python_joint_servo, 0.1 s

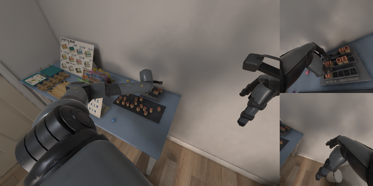R joints 94 67 -55 120 -99 94 -107, 441 -53 382, 0 0 -100, 100 0 0, 96, tips 17 -13 122, 29 106 123, 6 107 125, -18 107 121. L joints 25 63 -41 97 28 -63 74, 622 390 50, 2 -1 -100, -86 -51 -1, 13, tips 18 -26 123, 25 -66 125, 6 -44 66, -13 -41 59. Torso joints 665. Camera 112 53 621, 53 45 -72, 65 -76 0
right.servo_j([1.635, 1.172, -0.964, 2.098, -1.729, 1.645, -1.867])
right.gripper.move(0.096)
right.move_thumb(0.017, -0.013, 0.122)
right.move_index(0.029, 0.106, 0.123)
right.move_middle(0.006, 0.107, 0.125)
right.move_ring(-0.018, 0.107, 0.121)
left.servo_j([0.428, 1.096, -0.721, 1.686, 0.484, -1.091, 1.299])
left.gripper.move(0.013)
left.move_thumb(0.018, -0.026, 0.123)
left.move_index(0.025, -0.066, 0.125)
left.move_middle(0.006, -0.044, 0.066)
left.move_ring(-0.013, -0.041, 0.059)
torso.move(0.665)

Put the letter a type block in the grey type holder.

left.servo_j([0.432, 1.120, -0.697, 1.724, 0.509, -1.129, 1.298])
left.gripper.move(0.012)
left.move_thumb(0.018, -0.026, 0.124)
left.move_index(0.025, -0.067, 0.125)
left.move_middle(0.006, -0.045, 0.067)
left.move_ring(-0.013, -0.041, 0.058)
